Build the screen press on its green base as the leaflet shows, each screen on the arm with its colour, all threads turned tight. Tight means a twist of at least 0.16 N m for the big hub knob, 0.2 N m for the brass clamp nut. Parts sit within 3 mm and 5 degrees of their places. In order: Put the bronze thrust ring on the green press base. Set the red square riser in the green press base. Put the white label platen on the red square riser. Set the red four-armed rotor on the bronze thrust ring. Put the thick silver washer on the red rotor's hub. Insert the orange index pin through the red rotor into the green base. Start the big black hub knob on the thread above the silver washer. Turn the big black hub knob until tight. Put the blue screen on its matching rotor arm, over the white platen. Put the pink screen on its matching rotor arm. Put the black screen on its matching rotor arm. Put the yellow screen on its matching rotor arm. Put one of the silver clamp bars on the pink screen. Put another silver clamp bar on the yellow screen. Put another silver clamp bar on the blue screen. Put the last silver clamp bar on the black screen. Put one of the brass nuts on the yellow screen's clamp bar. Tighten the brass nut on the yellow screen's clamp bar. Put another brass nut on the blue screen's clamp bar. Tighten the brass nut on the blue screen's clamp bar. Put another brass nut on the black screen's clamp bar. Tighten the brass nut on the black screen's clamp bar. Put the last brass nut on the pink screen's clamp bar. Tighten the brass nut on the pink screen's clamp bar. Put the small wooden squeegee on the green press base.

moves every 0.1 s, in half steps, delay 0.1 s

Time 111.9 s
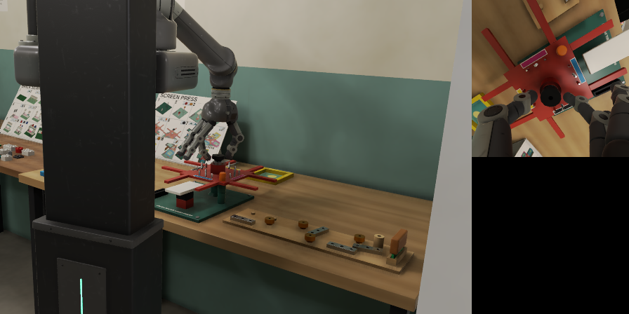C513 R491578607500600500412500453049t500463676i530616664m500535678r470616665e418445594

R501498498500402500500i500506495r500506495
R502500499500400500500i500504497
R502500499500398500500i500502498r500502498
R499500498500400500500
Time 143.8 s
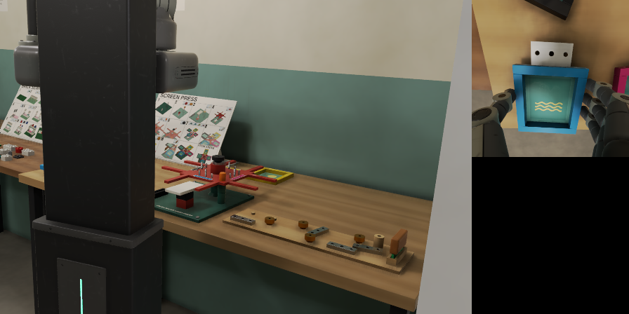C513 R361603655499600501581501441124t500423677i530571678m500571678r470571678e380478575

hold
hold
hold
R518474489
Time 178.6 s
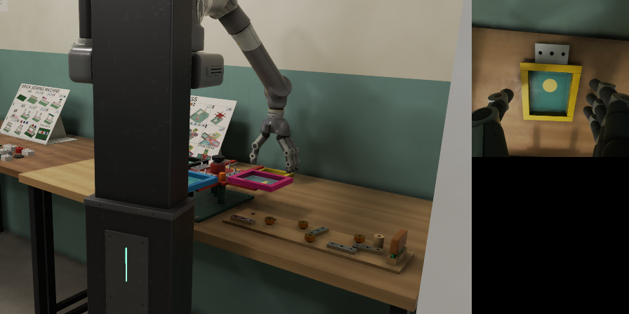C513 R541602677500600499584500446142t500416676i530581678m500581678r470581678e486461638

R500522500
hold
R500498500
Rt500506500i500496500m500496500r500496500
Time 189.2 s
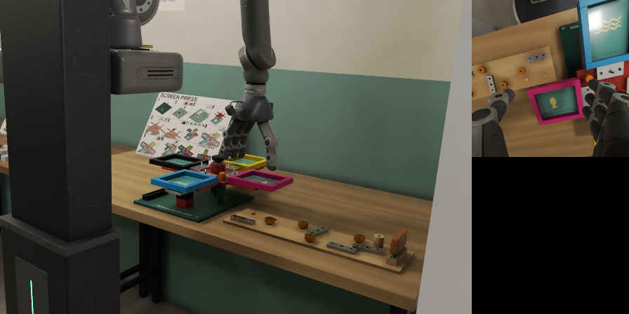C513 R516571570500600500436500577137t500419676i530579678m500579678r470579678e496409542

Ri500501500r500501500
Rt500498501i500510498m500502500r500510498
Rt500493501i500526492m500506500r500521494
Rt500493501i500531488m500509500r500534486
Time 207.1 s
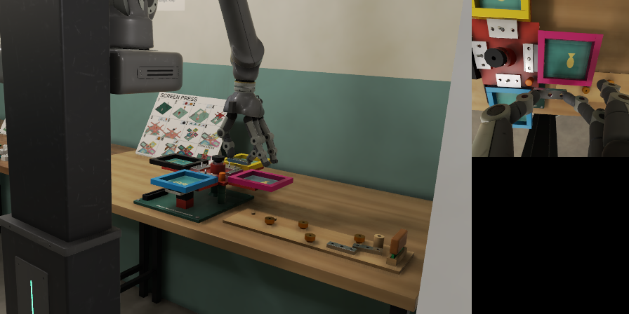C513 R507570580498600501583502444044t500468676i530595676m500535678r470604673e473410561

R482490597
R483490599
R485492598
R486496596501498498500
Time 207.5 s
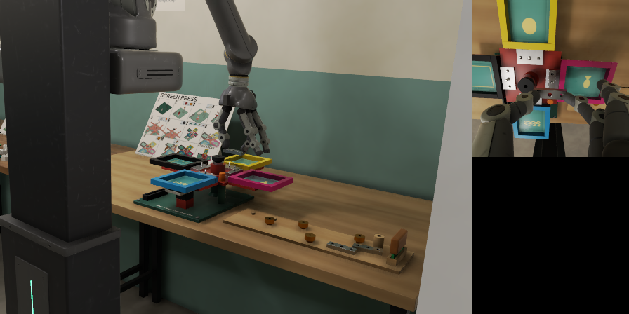C513 R503568602499600499583501444044t500468676i530595676m500535678r470604673e459415571

R486514587
R486536575
R493548548500500500500
R497548520
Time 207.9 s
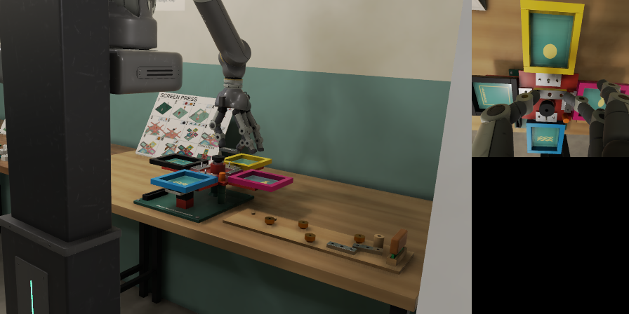C513 R500573620500600499583500445044t500468676i530595676m500535678r470604673e453425579

R501530502
R501510498
hold
R499500498
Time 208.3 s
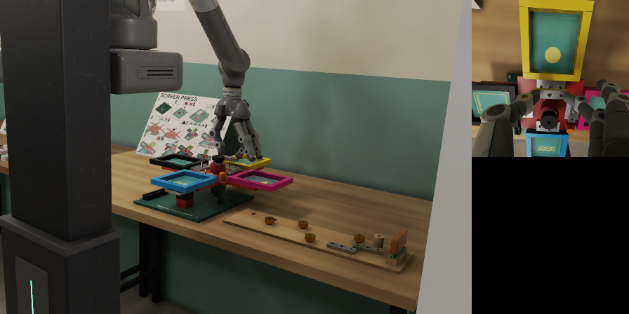C513 R500578621500600499583500445044t500468676i530595676m500535678r470604673e454431582

hold
R502502499
R504504501
R504508501
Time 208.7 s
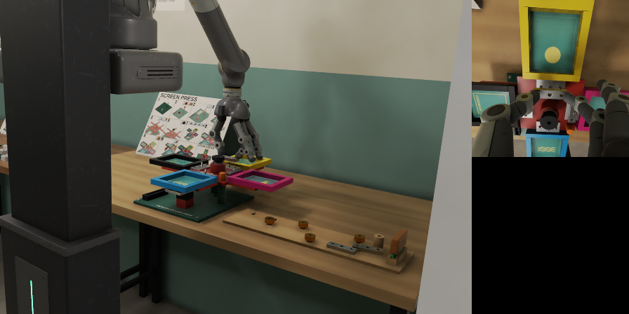C513 R500579621500600499583500445044t500468676i530595676m500535678r470604673e454431582

R502510499
R499510498
R499510498
R500510500
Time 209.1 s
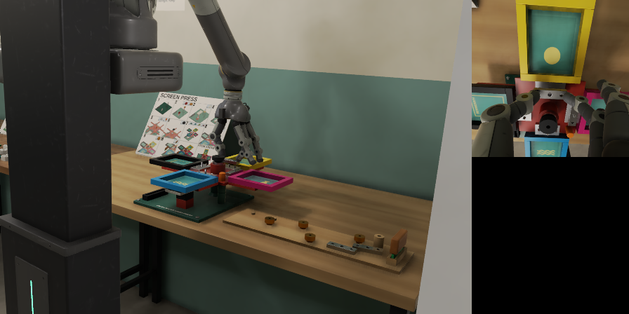C513 R500581621500600499583500445044t500468676i530595676m500535678r470604673e455433582

R500510500
R500510500
R500510500
R500510500
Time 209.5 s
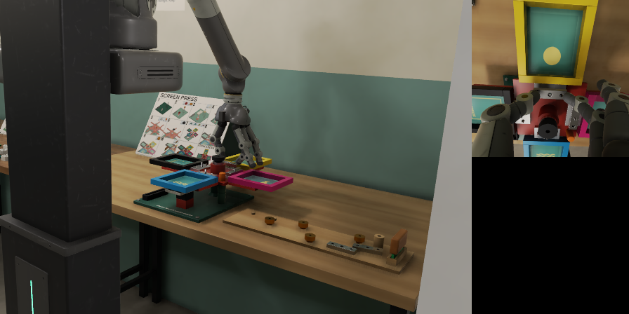C513 R500583621500600499583500445044t500468676i530595676m500535678r470604673e456434583

R500508500
hold
R500500500
hold
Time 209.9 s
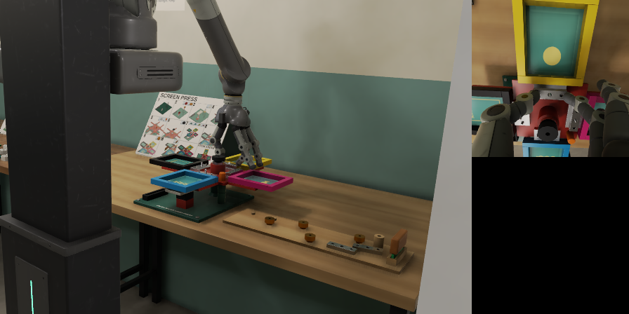C513 R500584621500600500583500445044t500468676i530595676m500535678r470604673e456435584

R500500500
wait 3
Rr500505497
Rt500509497i500503498m500485496
Rt500501499i500515492m500493498r500510493
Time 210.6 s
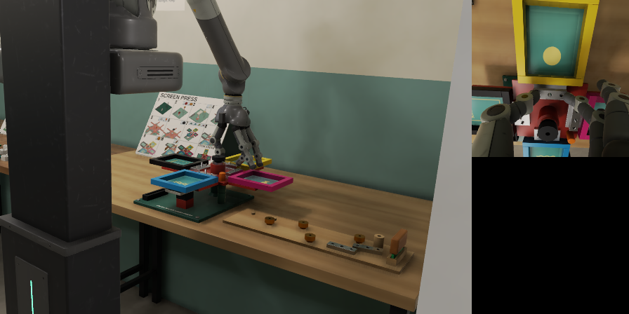C513 R500584621500600499583500445044t500468676i530595676m500535678r470606672e456435583

Rt500493500i500524485m500502500r500514489
Rt500491500i500520487m500504500r500511491
Rt500491500i500515489m500506500r500509493
Rt500492500i500509493m500504500r500506495
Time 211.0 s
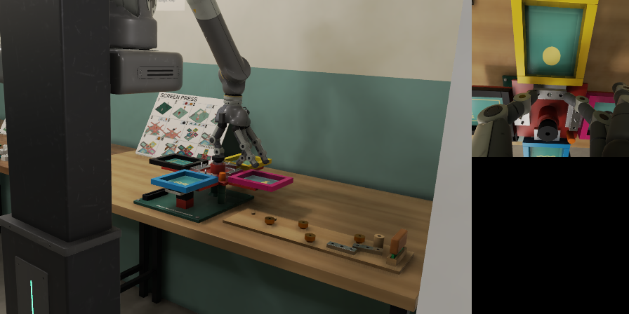C513 R500584621500600499583500445051t500462676i530618663m500537678r470615666e456435583

Rt500497500r500506495
Rr500506494
R500478500500496500500t500501500
R500444500500488500500
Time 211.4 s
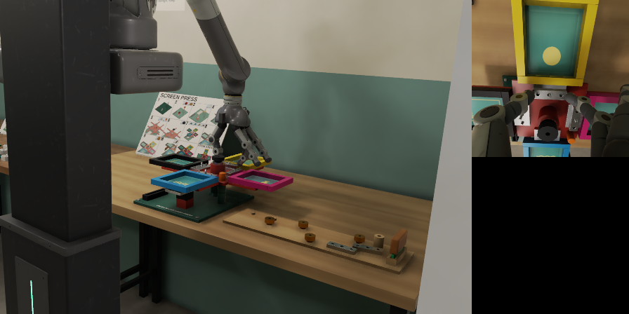C513 R500584621500600499584500445058t500458675i530624657m500539678r470622659e456435584

R510430483500470500500
R526438455500450500500
R543464431501438502500
R551492418501436502500
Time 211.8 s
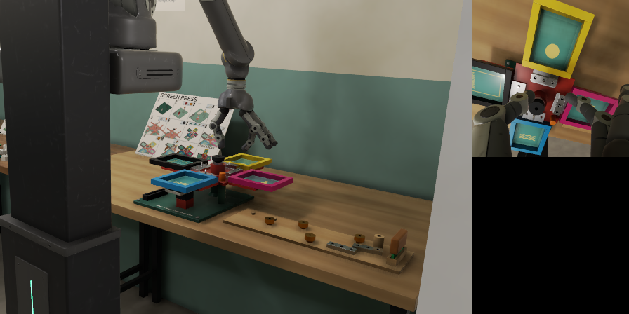C513 R504570615500600500596500472058t500458675i530624657m500539678r470624657e458424577

R553510412499436502500
R553514412499436502500
R553514412500436500500
R553514412500436500500
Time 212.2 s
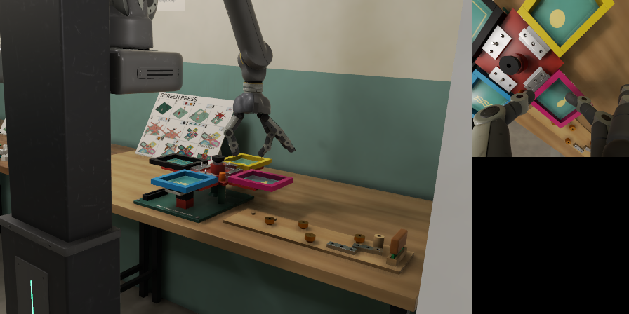C513 R516572595499600500598501522058t500458675i530624657m500539678r470624657e476417567

R553514412499436502500
R553514412499438502500
R553514412500438500500
R552514412500436500500
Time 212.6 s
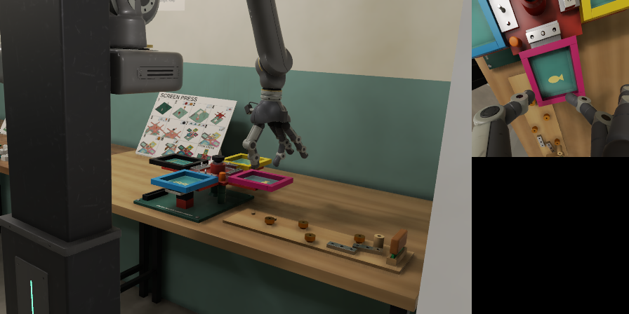C513 R528575576499600499575501566058t500458675i530624657m500539678r470624657e494416554

R552516412498436501500
R553516412498438501500
R553514412500438500500
R553512412500436500500
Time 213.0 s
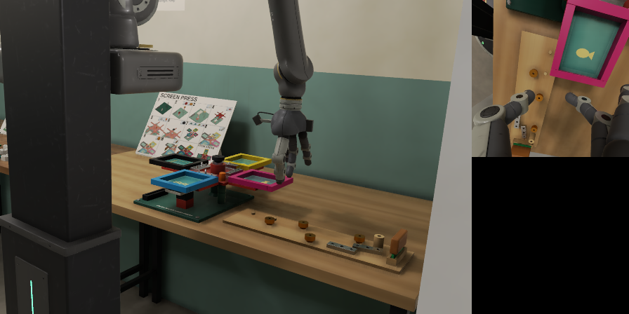C513 R540579556499600498535502594058t500458675i530624657m500539678r470624657e508418540

R553514412498436501500
R554516414498436501500
R553516412500438500500
R553514412500438500500
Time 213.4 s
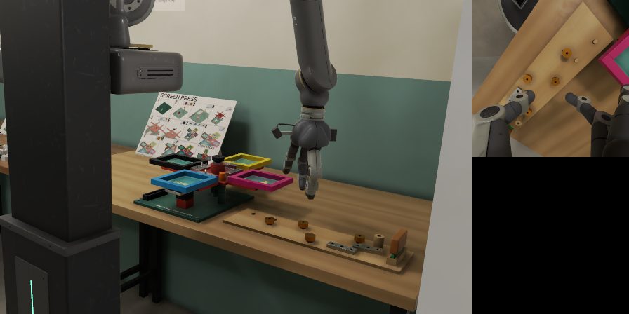C513 R552582537500600497485502599058t500458675i530624657m500539678r470624657e519421522

R552516412499436498500
R552518414499436498500
R547534424498438499500
R540552436499440498500
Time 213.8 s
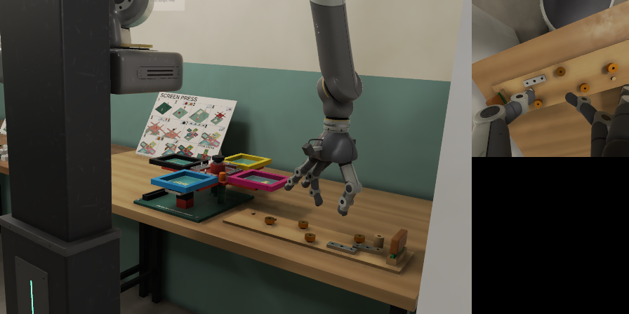C513 R564586518502600497440503580058t500458675i530624657m500539678r470624657e526426502

R524560460500452500500
R510552483499470498500
R501534498499484498500
R499514502
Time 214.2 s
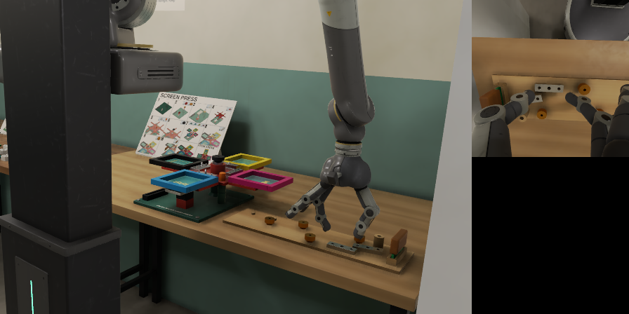C513 R569598510502600498417503556058t500458675i530624657m500539678r470624657e532438493

hold
hold
R500500500
R500514500500502500500
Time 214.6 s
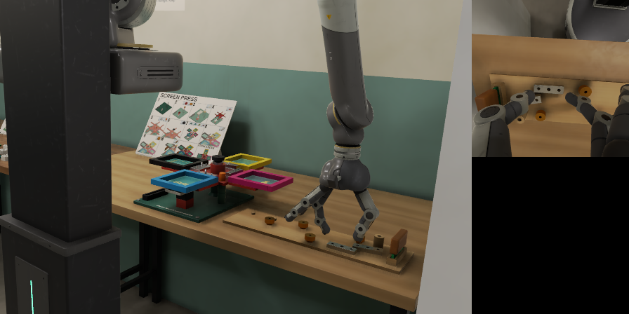C513 R569599511503600498417503556058t500458675i530624657m500539678r470624657e533439494

R500528500
R500530500501502498500
R500522500
hold
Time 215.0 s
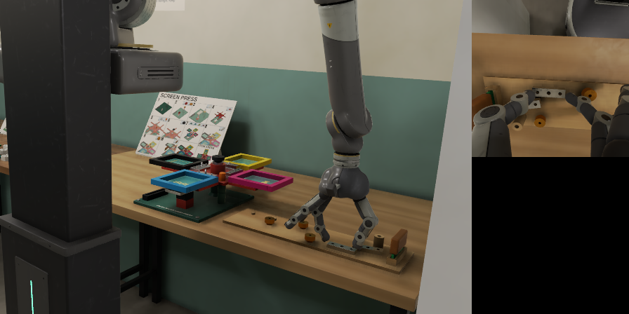C513 R569604511503600498418504557058t500458675i530624657m500539678r470624657e534443495

R499502498
R500500500
Rt500504500m500496500
Rm500495500
Rt500504500
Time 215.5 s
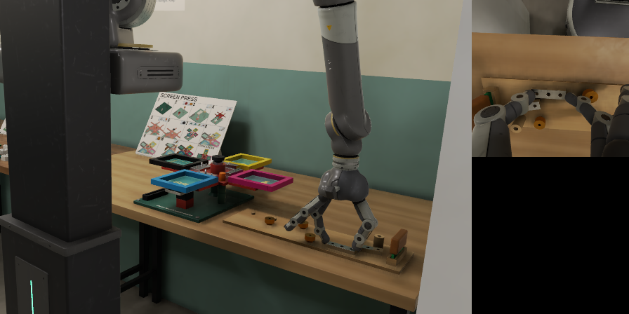C513 R569605510504600498418504557055t500460676i530624657m500538678r470624657e535444495

Rt500504500m500501500
Rt500504500
Rt500504500
Rt500504500
Rt500504500
Rt500501500m500497500
Rt500505499i500497503m500490498r500498502
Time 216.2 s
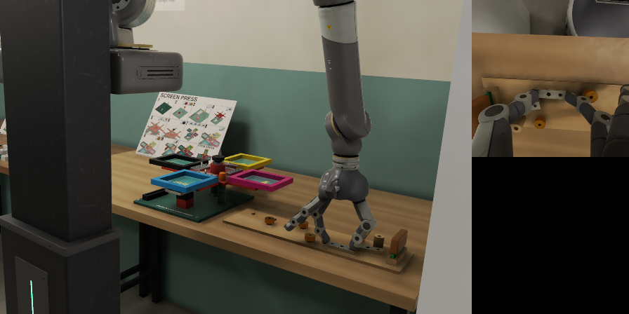C513 R569605510504600498418504557049t500466676i530624657m500538678r470624657e535444495

Rt500509498i500493506m500483497r500495504
Rt500511497i500493506m500483496r500492506
Ri500492506m500486497r500492506
Ri500492506m500486497r500492506
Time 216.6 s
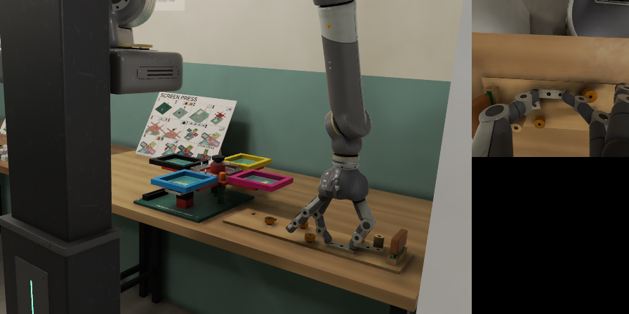C513 R569605511503600498418504557044t500466676i530618663m500533677r470618662e534444495

R500502500i500492506r500492505
R500500500i500492505r500492505
R500498500i500493505r500492505
R500496500
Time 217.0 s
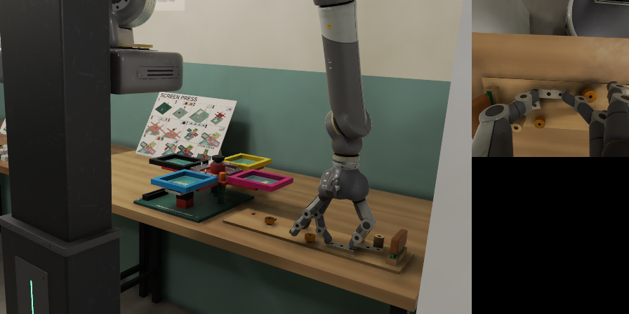C513 R569605511503600498418504557044t500466676i530608670m500533677r470609668e534444495

R500494500i500496502r500494504
R500490500i500501499r500494503
R499484498i500502499r500494503
R499478498i500498501r500494503
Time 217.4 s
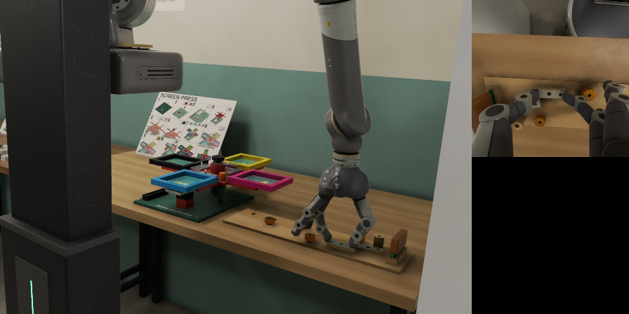C513 R569603511503600498418504557044t500466676i530605672m500533678r470601672e534443495

R500474500i500497501
R501484502i500499500r500496502
Ri500498501r500497502
R500500500i500495502
